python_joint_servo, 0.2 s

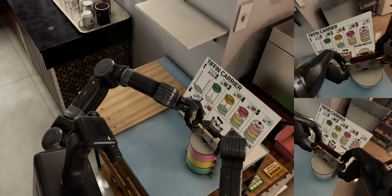R joints 125 33 -82 83 -84 71 -142, 611 -65 200, -11 26 -96, 93 36 0, 33, tips 15 23 124, 24 70 125, 6 71 125, -10 40 63, -21 40 57. L joints 130 31 -84 98 76 -89 93, 590 78 196, 10 -28 -96, -93 -36 0, 31, tips 16 -24 124, 24 -70 125, 6 -70 125, -10 -41 60, -22 -41 54. Torso joints 117. Base. Camera 111 -484 1088, 30 62 -73, 90 -43 1
right.servo_j([2.185, 0.575, -1.423, 1.454, -1.458, 1.244, -2.470])
right.gripper.move(0.033)
right.move_thumb(0.015, 0.023, 0.124)
right.move_index(0.024, 0.070, 0.125)
right.move_middle(0.006, 0.071, 0.125)
right.move_ring(-0.010, 0.040, 0.063)
right.move_little(-0.021, 0.040, 0.057)
left.servo_j([2.265, 0.548, -1.471, 1.715, 1.326, -1.551, 1.627])
left.gripper.move(0.031)
left.move_thumb(0.016, -0.024, 0.124)
left.move_index(0.024, -0.070, 0.125)
left.move_middle(0.006, -0.070, 0.125)
left.move_ring(-0.010, -0.041, 0.060)
left.move_little(-0.022, -0.041, 0.054)
torso.move(0.117)
base.move(0.000, 0.000, 0.000)

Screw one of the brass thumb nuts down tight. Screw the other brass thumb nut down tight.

right.servo_j([2.080, 0.528, -1.265, 1.302, -1.341, 1.336, -2.870])
right.move_thumb(0.014, 0.023, 0.124)
right.move_index(0.024, 0.071, 0.125)
right.move_ring(-0.010, 0.040, 0.064)
right.move_little(-0.021, 0.040, 0.059)
left.servo_j([2.323, 0.447, -1.533, 1.677, 1.311, -1.719, 1.925])
left.move_ring(-0.010, -0.041, 0.062)
left.move_little(-0.021, -0.040, 0.058)
torso.move(0.116)
